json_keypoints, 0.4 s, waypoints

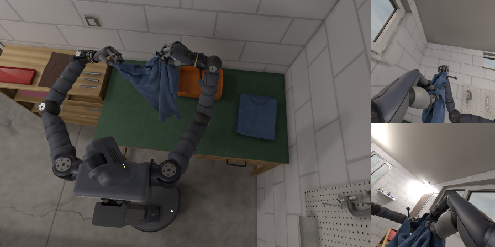R 519 -160 1574, 14 85 -50, 8 50 86, 0, tips 17 29 123, 21 44 123, 5 46 125, -13 47 121, -27 49 109. L 552 57 1470, -56 -81 -16, -52 50 -69, 0, tips 16 -40 124, 22 -51 126, 4 -47 125, -13 -47 121, -27 -49 110. Base. Camera -73 -303 2361, 36 2 -93, 7 -100 0
{"right": {"points": [503.0, -262.7, 1634.5, 518.5, -165.2, 1565.5, 520.2, -155.2, 1583.0], "thumb": [17.2, 29.4, 123.1], "index": [20.8, 43.6, 123.2], "middle": [4.6, 45.7, 124.8], "ring": [-12.6, 47.4, 121.3], "little": [-27.4, 49.1, 109.2]}, "left": {"points": [619.0, 154.4, 1489.5, 546.7, 61.8, 1462.9, 557.2, 51.9, 1476.7], "thumb": [15.8, -40.0, 124.3], "index": [21.7, -51.5, 126.0], "middle": [3.7, -46.9, 125.4], "ring": [-12.9, -47.1, 121.5], "little": [-27.1, -48.8, 109.6]}, "base": [0.0, 0.0, 0.000]}

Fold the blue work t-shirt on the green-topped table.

{"right": {"points": [489.6, -258.2, 1605.1, 512.4, -162.1, 1536.3, 514.8, -152.3, 1553.6], "thumb": [20.6, 68.5, 103.2], "index": [17.4, 24.3, 111.8], "middle": [5.0, 33.8, 117.7], "ring": [-12.5, 47.2, 121.2], "little": [-27.9, 48.5, 108.7]}, "left": {"points": [590.8, 178.0, 1563.7, 527.3, 87.4, 1516.1, 534.0, 76.7, 1531.7], "thumb": [22.1, -82.8, 97.1], "index": [17.9, -22.9, 110.9], "middle": [5.5, -34.3, 117.4], "ring": [-12.9, -47.0, 121.5]}, "base": [-0.4, 0.0, -0.001]}
